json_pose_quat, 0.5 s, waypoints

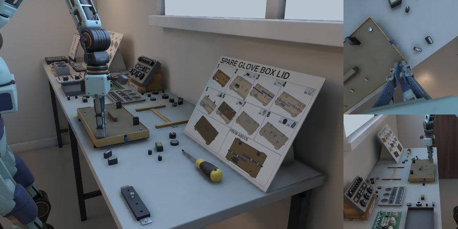R 331 -268 58, -4 -4 -100, -39 -92 6, 8. Base. Camera 143 -1172 422, 41 85 -33, 90 -44 -1
{"arm": {"position": [0.331, -0.268, 0.058], "rotation": [0.025, 0.979, -0.200, -0.015], "gripper": 0.008}, "base": [0.000, 0.000, 0.000]}

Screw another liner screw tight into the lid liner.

{"arm": {"position": [0.332, -0.268, 0.057], "rotation": [0.032, 0.705, -0.708, 0.004], "gripper": 0.006}}
